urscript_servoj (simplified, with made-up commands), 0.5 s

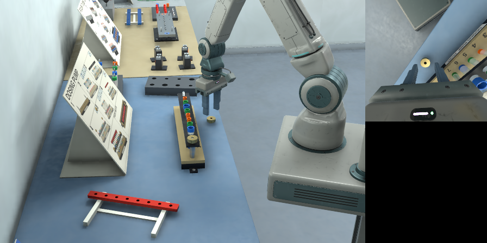R joints 10 28 -18 126 17 28 -14, 418 -171 54, -1 -1 -100, 45 89 -1, 44. Torso joints 500. Base. Camera 64 1327 844, 26 -84 -48, -96 -29 -1
servoj([0.1740, 0.4866, -0.3108, 2.2037, 0.2907, 0.4907, -0.2371])
rq_move(154)
set_torso([0.500])
set_base([0.000, 0.000, 0.0000])

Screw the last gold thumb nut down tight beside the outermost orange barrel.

servoj([0.1966, 0.5078, -0.2885, 2.2105, 0.3018, 0.4507, -0.2733])
set_base([0.000, 0.000, 0.0004])
